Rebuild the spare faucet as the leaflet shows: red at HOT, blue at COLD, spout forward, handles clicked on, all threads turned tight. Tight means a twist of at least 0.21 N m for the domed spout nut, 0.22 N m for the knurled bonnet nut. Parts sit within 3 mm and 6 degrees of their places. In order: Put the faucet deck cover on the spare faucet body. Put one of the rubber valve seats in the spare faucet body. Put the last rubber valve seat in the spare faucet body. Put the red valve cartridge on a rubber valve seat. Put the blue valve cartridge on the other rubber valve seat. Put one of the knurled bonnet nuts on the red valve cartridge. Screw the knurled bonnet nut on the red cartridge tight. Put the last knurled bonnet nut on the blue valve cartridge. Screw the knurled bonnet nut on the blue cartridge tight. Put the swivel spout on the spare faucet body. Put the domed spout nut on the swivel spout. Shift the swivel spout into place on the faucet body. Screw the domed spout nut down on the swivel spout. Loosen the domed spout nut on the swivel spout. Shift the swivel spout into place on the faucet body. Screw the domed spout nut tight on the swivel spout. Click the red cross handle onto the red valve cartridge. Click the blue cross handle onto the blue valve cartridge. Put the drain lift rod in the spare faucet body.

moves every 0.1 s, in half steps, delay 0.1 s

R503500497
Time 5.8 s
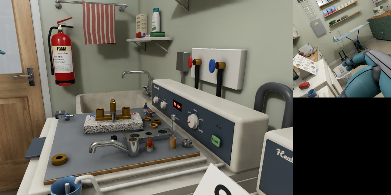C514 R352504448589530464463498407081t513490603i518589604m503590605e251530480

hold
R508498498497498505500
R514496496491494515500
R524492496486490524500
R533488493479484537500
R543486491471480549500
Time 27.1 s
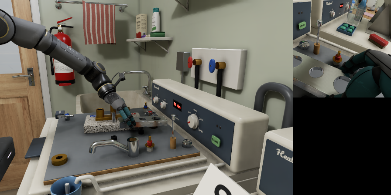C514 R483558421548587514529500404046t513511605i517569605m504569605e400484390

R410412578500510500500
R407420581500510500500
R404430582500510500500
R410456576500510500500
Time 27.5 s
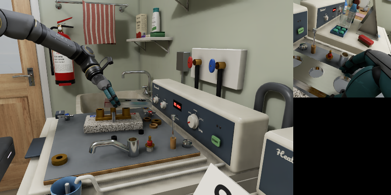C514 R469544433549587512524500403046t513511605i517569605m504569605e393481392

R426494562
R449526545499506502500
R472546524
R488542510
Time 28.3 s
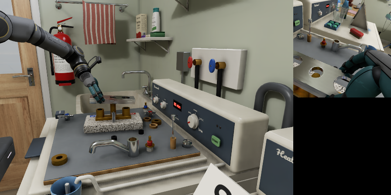C514 R455546445549587509519500402046t513511605i517569605m504569605e392483399

hold
hold
R500500500501500492500
R498504499503498486500
R498508499501498485500
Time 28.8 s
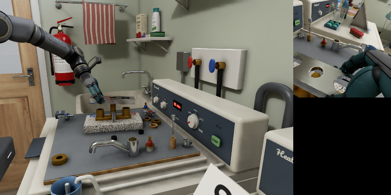C514 R455547445549587509519500402046t513511605i517569605m504569605e392483399

R498512499
R501516498
R501518498501500498500t501534490i500479496m500485497
R501518498
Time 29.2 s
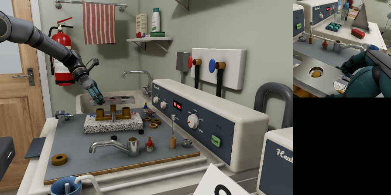C514 R455548445554583510519499402046t513511605i517569605m504569605e391483399

R501518498
R501518498
R501520498
R501524498e495506513
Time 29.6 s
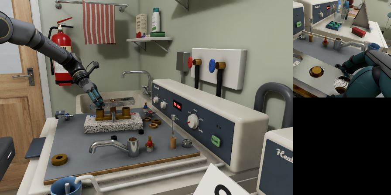C514 R455551445555583510519499402046t512511605i517569605m503570605e392484400

R501528498e487506519
R501528498e484506522
R501526498e484506522
R501522498e487506519
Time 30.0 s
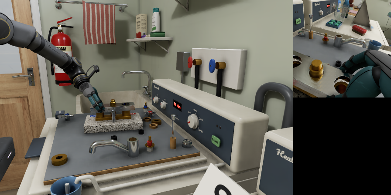C514 R455556445555583510519499402046t512511605i517569605m503570605e390485402

R501520498e487506517
R501522498e487506517
R501524498e487506519
R501524498t504534490e489508519
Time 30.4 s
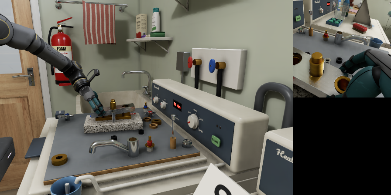C514 R455559445555583510519499402046t512511605i517569605m503570605e388486405

R501524498e489508517
R501528498e492510516
R503528499e495510515
hold
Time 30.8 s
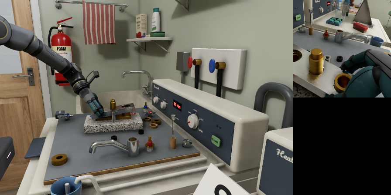C514 R454561445555583510519499402046t515511605i518569605m504569605e386486407

hold
hold
R501500498
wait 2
Rt501519497i500489499m500493499
R501498498t499500500i500499500m500499500
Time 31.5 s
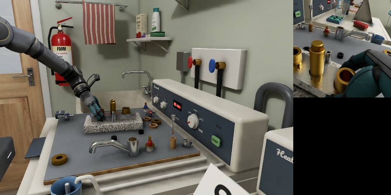C514 R455564445555583510519499402046t513511605i517569605m503569605e386487409

R501496498t500499500i500501500m500501500
Rt500499500i500502500m500502500
Rt500499500i500502500m500502500
R501494498t500498500i500503500m500503500
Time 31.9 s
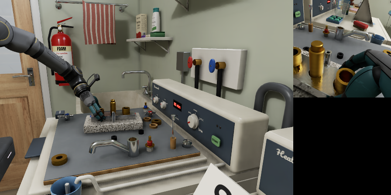C514 R455564445555583510519499402051t513508605i517571605m503571605e386487409

R495486496t500491499i500508500m500508500
R489478496i500508500
R482466496t500495500i500504500m500504500
R479460494i500499500
